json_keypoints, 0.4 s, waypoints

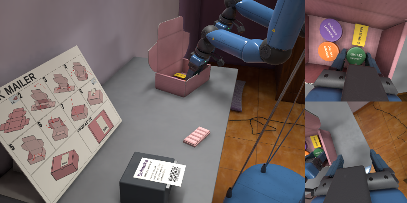R 477 -117 122, 26 0 -97, 0 -100 1, 84. L 492 71 20, 32 0 -95, 1 -100 0, 60. Base. Camera -113 1183 575, 52 -71 -47, -80 -60 1
{"right": {"points": [445.8, -116.3, 238.0, 476.5, -64.9, 121.8, 476.7, -168.8, 122.3]}, "left": {"points": [454.3, 71.2, 134.3, 492.5, 31.5, 20.4, 491.8, 111.5, 20.4]}, "base": [0.0, 0.0, 0.000]}

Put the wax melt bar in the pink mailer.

{"right": {"points": [445.7, -116.3, 238.0, 476.4, -64.8, 121.8, 476.6, -168.8, 122.3]}, "left": {"points": [453.7, 71.3, 205.5, 490.8, 31.6, 91.3, 490.2, 111.6, 91.3]}, "base": [-0.1, 0.0, 0.000]}
